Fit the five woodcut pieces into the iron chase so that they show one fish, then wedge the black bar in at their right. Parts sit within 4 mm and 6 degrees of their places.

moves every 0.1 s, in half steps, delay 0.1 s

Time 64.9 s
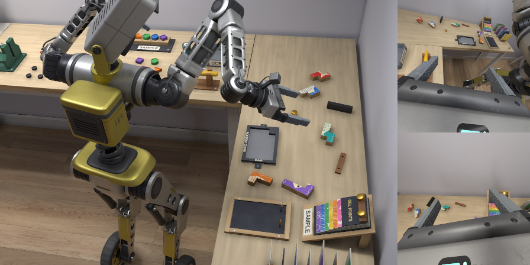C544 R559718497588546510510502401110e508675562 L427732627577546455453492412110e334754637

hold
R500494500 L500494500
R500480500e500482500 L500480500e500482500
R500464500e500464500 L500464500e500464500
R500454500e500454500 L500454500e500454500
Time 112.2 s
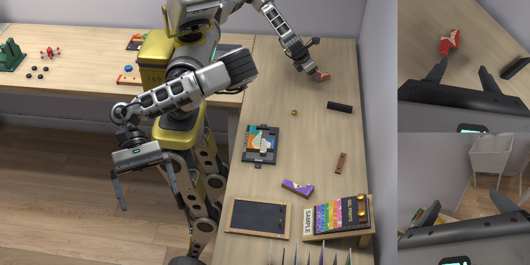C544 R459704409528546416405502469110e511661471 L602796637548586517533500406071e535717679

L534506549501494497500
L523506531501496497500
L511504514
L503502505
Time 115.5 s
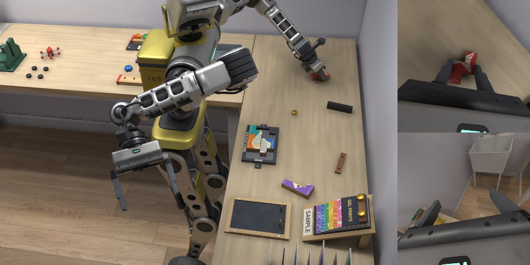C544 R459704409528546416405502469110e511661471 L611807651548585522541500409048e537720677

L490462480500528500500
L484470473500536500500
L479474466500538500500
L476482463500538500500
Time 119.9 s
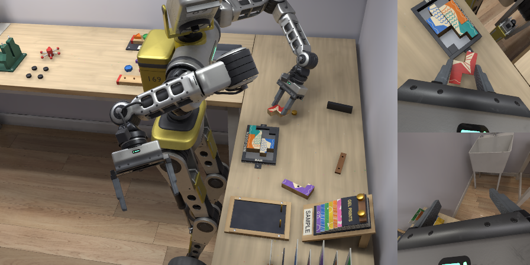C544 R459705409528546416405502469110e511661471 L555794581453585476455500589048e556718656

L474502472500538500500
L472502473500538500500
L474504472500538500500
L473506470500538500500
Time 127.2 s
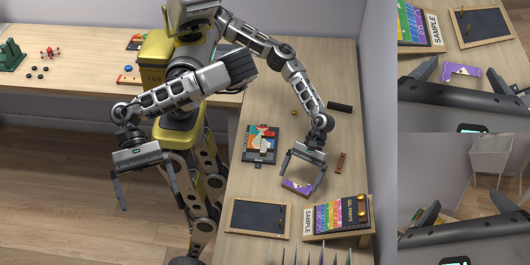C544 R459704409528546416405502469110e511661471 L561801496459574446420500560110e555737588

L500522500
L500522500500498500500
L499518498
L500510500
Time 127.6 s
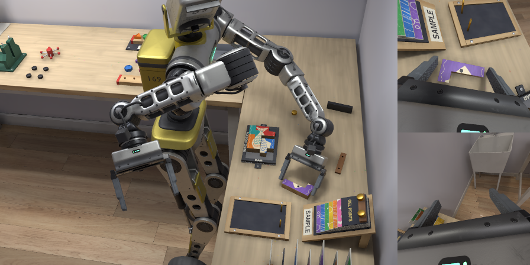C544 R459704409528546416405502469110e511661471 L561806496459574446420500560110e553740586

hold
hold
hold
L500500500500500500460
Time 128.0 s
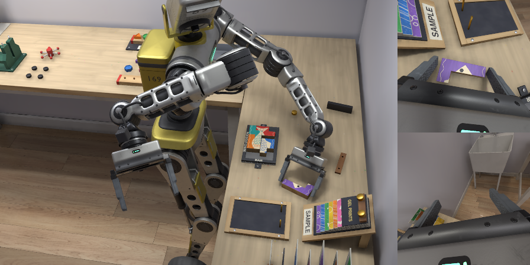C544 R459704409528546416405502469110e511661471 L561807496460574446420500560110e553741586

L500500500500500500460
L500500500500500500460
L500500500500500500490
L500500500500500500490
L500500500500500500490
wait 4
L500482500
L498462501
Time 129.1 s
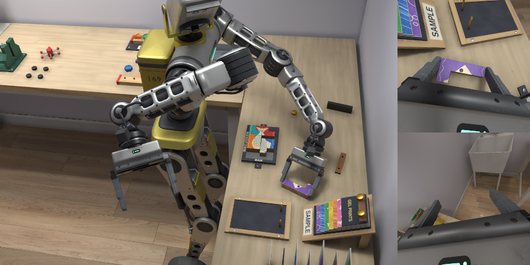C544 R459704409528546416405502469110e511661471 L561807496460574446420500560098e553741586

L490448515500492500500e540460548
L477444532500486500500
L464454552500480500500
L453470565500478500500
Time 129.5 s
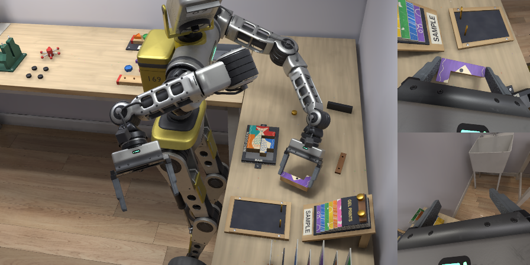C544 R459705408528546416405502469110e511661471 L559798499463574444417500555098e560733595

L445484572501476502500
L443492572501474502500
L446498565498476501500
L450498549498484504500e497384464
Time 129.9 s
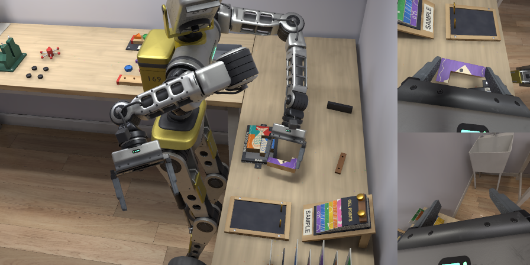C544 R459704409528546416405502469110e511661471 L548793513475575438408501539098e566718611

L456500536500492507500e466364397
L475502532502490503500e459386404
L490502534501486497500e475446459
L484506535501486497500e499492503
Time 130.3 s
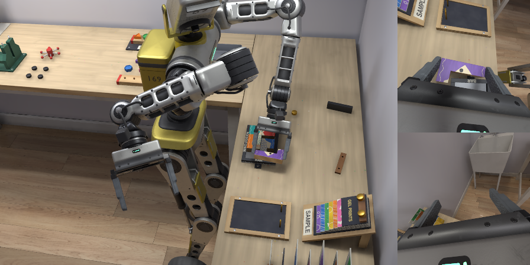C544 R459705408528546416405502469110e511661471 L540793522479573436405499530098e562692596

L474512541500486500500e513516525
L467518543500488500500e518532534
L478524529500492500500e514534524
L491524512e510532513
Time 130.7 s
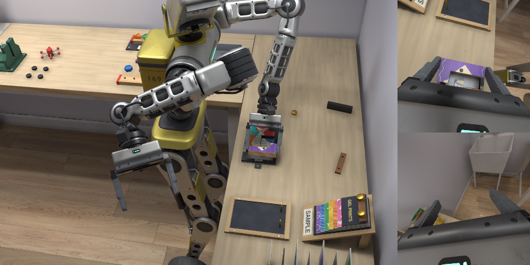C544 R459705409528546416405502469110e511661471 L535796531486574434402500520098e563694600

L499518503e505520504
Le502510503
L500502500
hold
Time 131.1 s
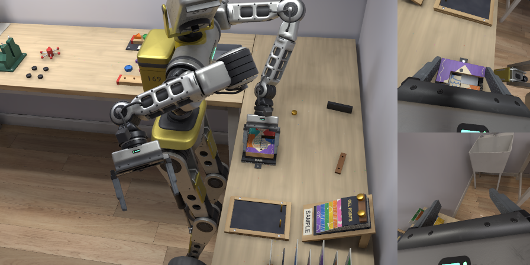C544 R459705409528546416405502469110e511661471 L534799533487574434402500519098e564699601

hold
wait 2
L499500498500498500500
L499502498
L500506500
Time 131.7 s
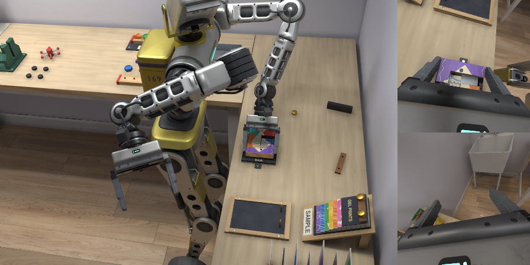C544 R459704409528546416405502469110e511661471 L533799532487574433402500518098e564699601

L501508502e502510503
L498510501e504512507
L499508503e503510505
L501506506e503508510
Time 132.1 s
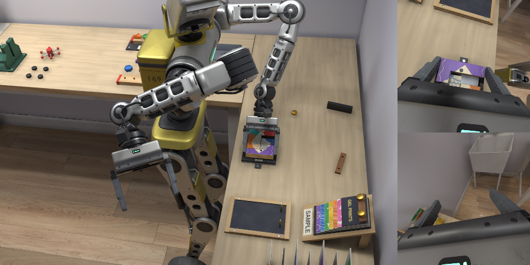C544 R459705409528546416405502469110e511661471 L533801532488574433402500518098e565701601

L502506508e505510516
L499504510e505506516
L500500512e503502512
L502500511e503500512
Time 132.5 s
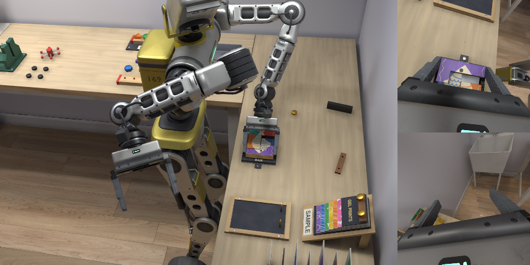C544 R459705409528546416405502469110e511661471 L534802534488574433402500518098e565703604

L502500511e503506517
L502500511e503504517
L502498511e502504515
L501500509e502502511
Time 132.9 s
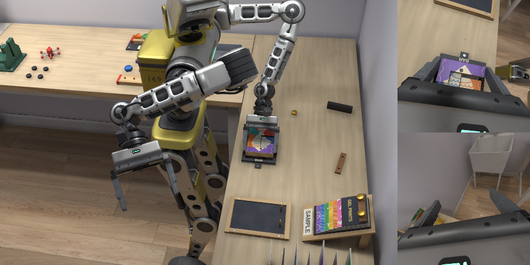C544 R459705409528546416405502469110e511661471 L534802536488574433402500518098e566704607

L501500506501500497500e502504511
L502500503499500491500e500506504
L501502502498500489500
L498506501
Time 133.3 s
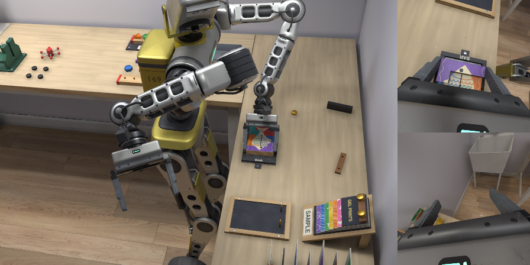C544 R459705409528546416405502469110e511661471 L534802538490574433402503518098e566704609

L498508501499500498500
hold
L498504501501500502500
L500506500500500504500
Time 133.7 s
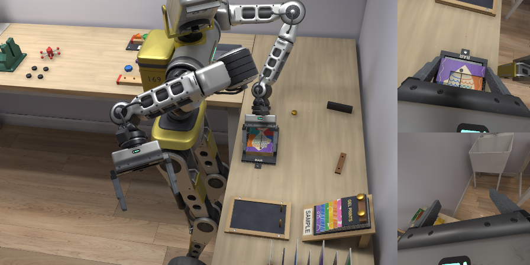C544 R459704409528546416405502469110e511661472 L534803538492574433402506518098e566706609

L502508499501500506500
L502508499502500508500
L500508500501500506500
L500508500
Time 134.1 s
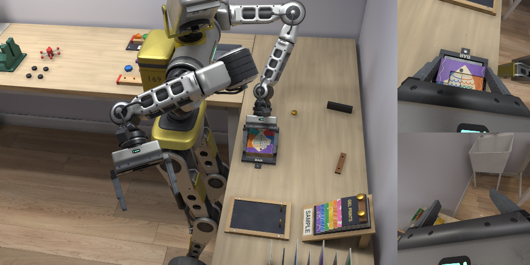C544 R459704409528546416405502469110e511661472 L534805538489574434402501518098e567707610

L500506500
hold
hold
L500500500500500500510
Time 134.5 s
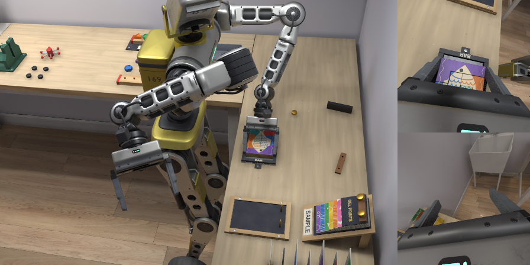C544 R459704409528546416405502469110e511661472 L534806538488574434402500518098e567709611

L500500500500500500509
hold
hold
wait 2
L500496500
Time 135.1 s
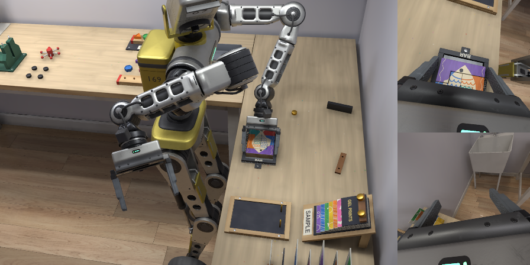C544 R459704409528546416405502469110e511661472 L534806538488574434402500518107e567709611

L500490500
L500482500
L501476502500500500496
L508470505500496500500
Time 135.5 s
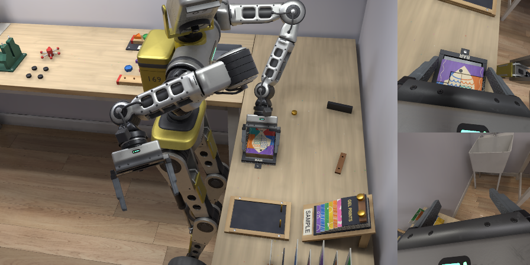C544 R459704409528546416405502469110e511661472 L534803538488574434402500518107e567707611

L517464509502490499488
L538466524502482499500
L559472539503474501488e498470559
L575482551504468500500e498484578
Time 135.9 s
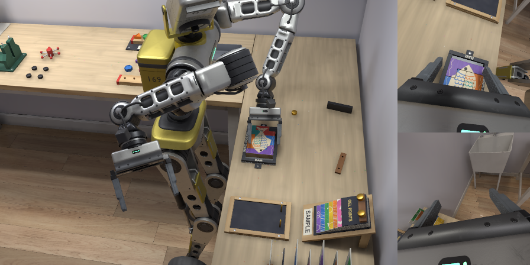C544 R459705408528546416405502469110e511661472 L540796542495575434400500509080e566699614

L580490555504466500489e494494580
L580494555505466501500e491500578
L579498553505464501489e488502570
L575500551504464500500e488504561
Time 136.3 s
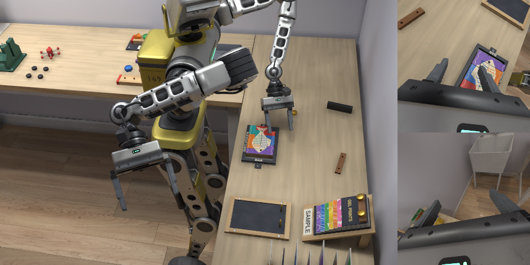C544 R459704409528546416405502469110e511661471 L556794553510577437401500483057e565697631

L573500552504464500489e487502548
L572500550505464501500e487496545
L572502550505464501489e488500538
L572500550505464501500e488500531
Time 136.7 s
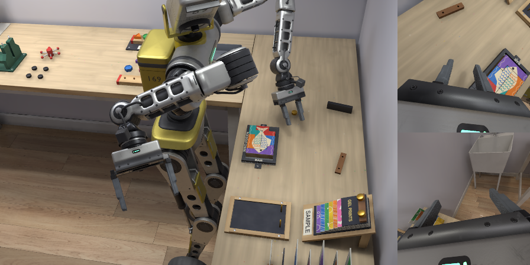C544 R459704409528546416405502469110e511661471 L572794565526579445409500458035e562697642

L573500552504464502500e489496528
L571500553504464502500e490498522
L571502553504464502500e491498517
L572502555505464504500e492500514
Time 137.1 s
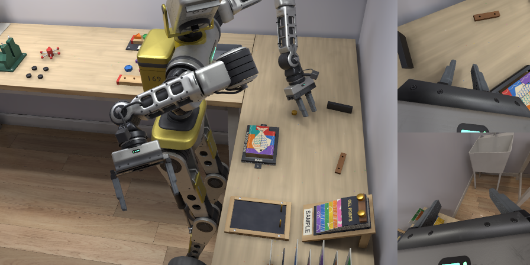C544 R459704409528546416405502469110e511660471 L587794576538581455424500435035e559697649

L575500555505464504500e493504516
L576498557504464502500e494510517
L574502558504464502500e493518520
L570502554502470503500e493524520
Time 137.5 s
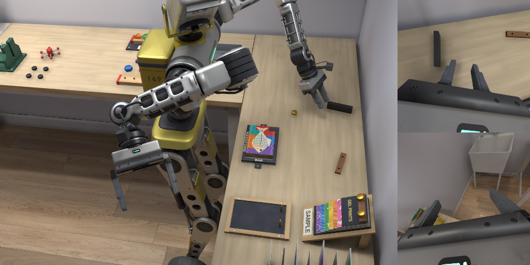C544 R459704409528546416405502469110e511661471 L603794588545583469443500417035e558697652

L560500546502476503500e495520515
L544498534501482502500e498518508
L527500521501488502500e499512505
L515500510e499512505
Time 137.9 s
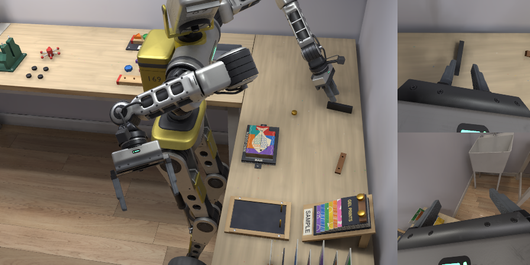C544 R459705409528546416405502469110e511661471 L613795597548585477457500410035e556701655

L505502504
L501500502
hold
hold
hold
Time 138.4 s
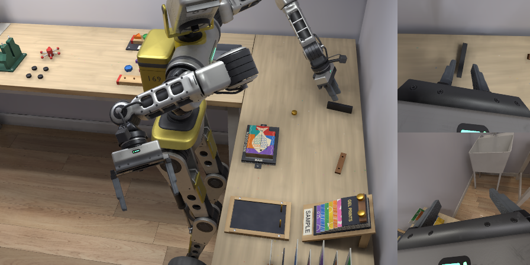C544 R459704409528546416405502469110e511661471 L615795598548585478459500409035e556703656

L512512497e503520498
L522522494e506530494
L522526494500498500500e508538490
L519522493e506534494
L514522496e503530493
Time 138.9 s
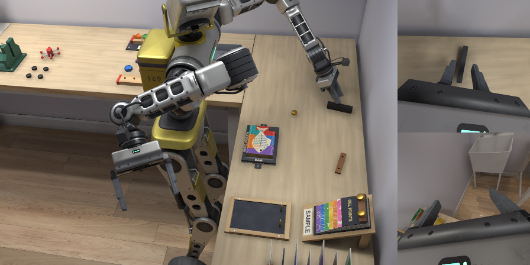C544 R459705409528546416405502469110e511660471 L619798597548585478459500409035e557708655

L506524499e501524497
L502522499e498524501
L502520499e498524501
L501512502
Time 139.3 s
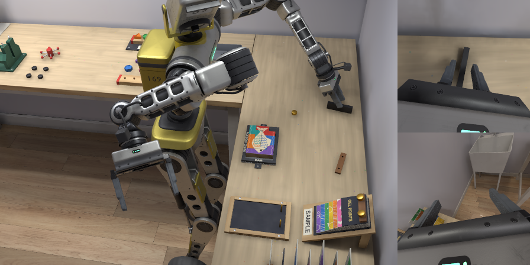C544 R459704409528546416405502469110e511661471 L620803597548585479460500409035e558714654

hold
hold
hold
L500500500500500500465
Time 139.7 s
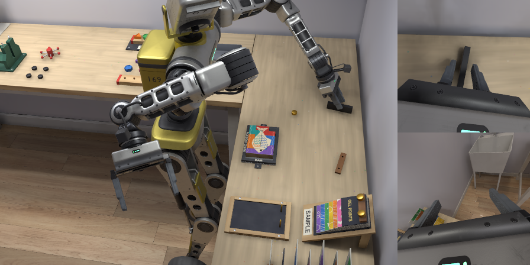C544 R459704409528546416405502469110e511661472 L621805597548585479460500409035e557716654

hold
hold
hold
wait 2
L500482500
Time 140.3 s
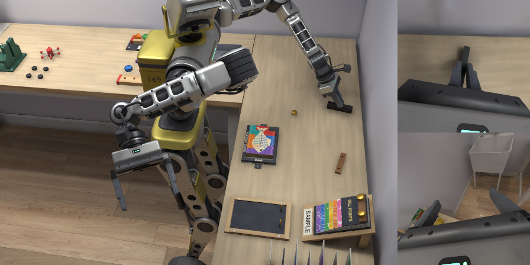C544 R459704409528546416405502469110e511661472 L621805597548585479460500409012e557716654

L495462496
L478450483500498500500
L455448468500496500500
L436460455500496500500
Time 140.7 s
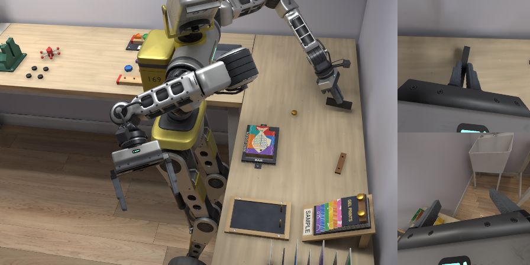C544 R459704409528546416405502469110e511661472 L617797594548585479460500408012e557712656

L422474444500494500500
L416486438500494500500
L415494437500494500500
L414500438500494500500
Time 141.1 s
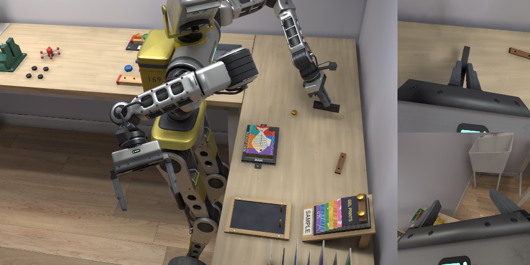C544 R459704409528546416405502469110e511661472 L601791582550585481464500407012e557711655

L414500438500494500500
L414500438500494500500
L414500438500492500500
L412500439501492502500e523518418
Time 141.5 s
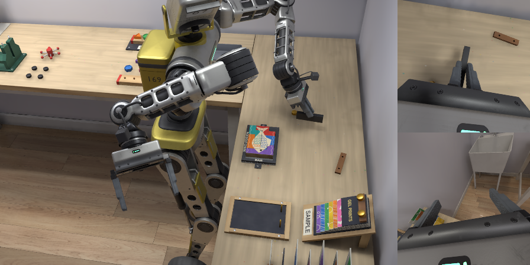C544 R459704409528546416405502469110e511661472 L583791569551585484469500405012e562715645

L414500438499494503500
L414500438500494500500
L412502439500494500500
L414500438500494500500
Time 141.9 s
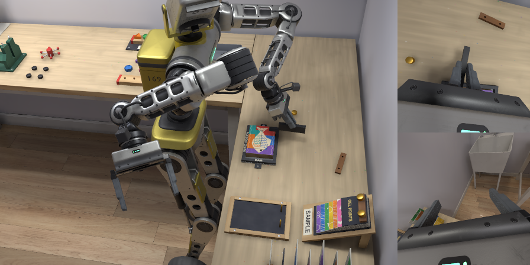C544 R459705409528546416405502469110e511661471 L564791555551585486474500404012e566720627

L415502439500494500500
L416504438500494500500
L417506440500494500500
L427508448498496501500
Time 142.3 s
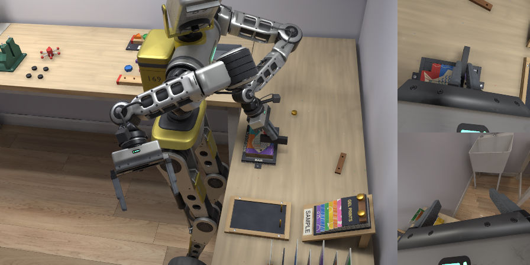C544 R459704409528546416405502469110e511661471 L546792542552585489478500402012e564728605

L442512458498496501500
L466520474
L484522489
L496516498
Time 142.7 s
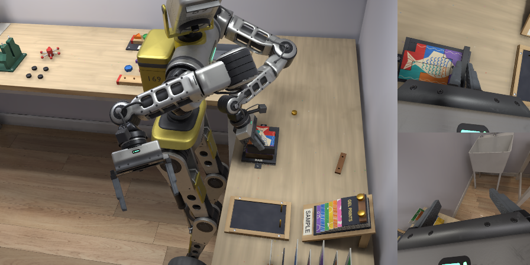C544 R459705409528546416405502469110e511661471 L536795534552585490481500402012e557735590

L498508501
hold
hold
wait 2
L500500500502500499500
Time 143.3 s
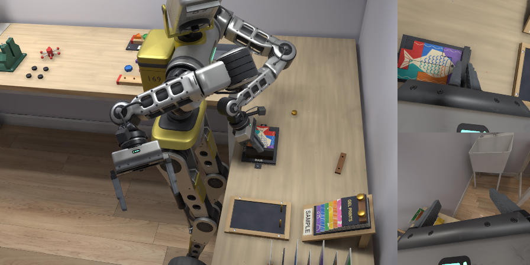C544 R459704409528546416405502469110e511661471 L535797534552585490481500402012e557736590

L497502499
L497506499501500497500
L498508501500500496500
L500508500499500494500
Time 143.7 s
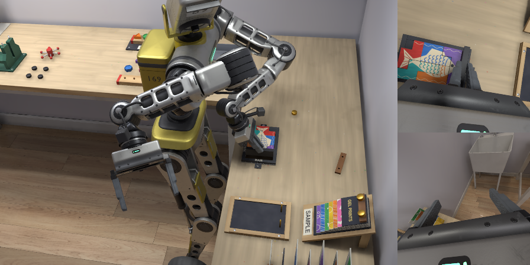C544 R459704409528546416405502469110e511661471 L535798534553584490481501402012e556736589

L498508501499500494500
L498510501497500495500
L498510501498500497500
L498510501500500496500
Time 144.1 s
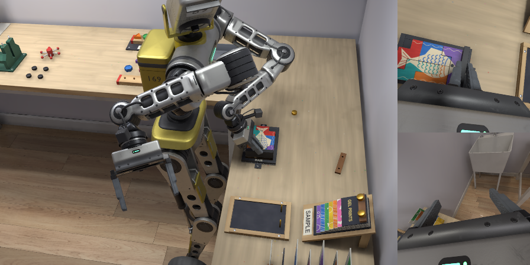C544 R459704409528546416405502469110e511661471 L535800534556582489481500402012e555738588

L497508499500500496500
L494504501
L494504501501500502500
L497506499501500506500
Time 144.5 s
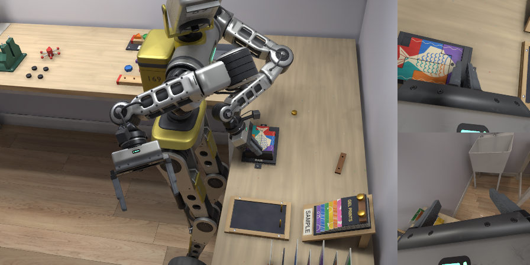C544 R459704409528546416405502469110e511661471 L534801534558581489481500402012e554739587

L502508499502500511500
L504508500502500511500
L504508500502500508500
L502508499
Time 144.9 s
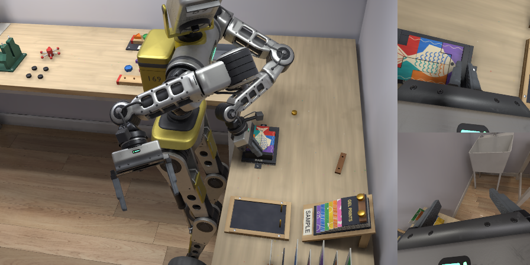C544 R459704409528546416405502469110e511661471 L534803534553584490481500402012e555739589

L500506500
hold
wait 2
L500500500500500500510
L500500500500500500509
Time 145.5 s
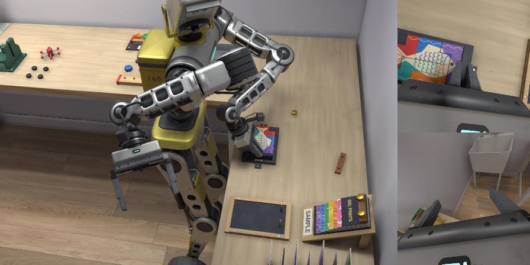C544 R459704409528546416405502469110e511661471 L535803534552585490481501402012e555739589

L500498500
L501494502
L500490500
L500482500
